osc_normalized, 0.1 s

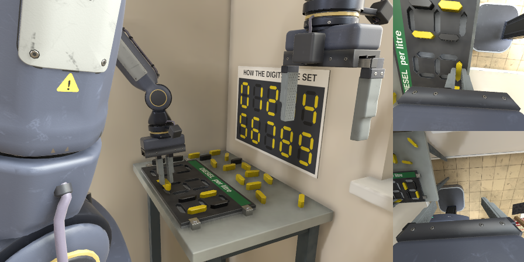R 422 -170 277, 0 0 -100, 0 -100 0, 110. L 342 241 40, 3 -9 -100, -100 2 -4, 13. Base. Camera 102 -439 360, 42 87 -25, 90 -44 0

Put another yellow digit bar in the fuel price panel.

[-0.003, -0.001, 0.001, 0.000, 0.000, 0.000, -1.00, -0.002, -0.001, -0.015, 0.000, 0.000, 0.000, 1.00, 0.000, 0.000, 0.000]
